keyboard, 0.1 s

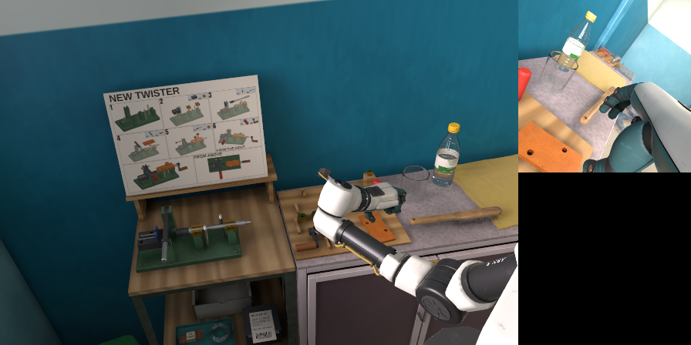R 282 789 881, 32 92 24, 85 -39 35, 65, tips 15 7 125, 24 87 125, 6 86 125, -10 40 66, -21 39 60. Base. Camera 911, -4 59 81, 100 7 0

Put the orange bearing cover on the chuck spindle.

> a1 f5 w9 k3 e2 j4 x1
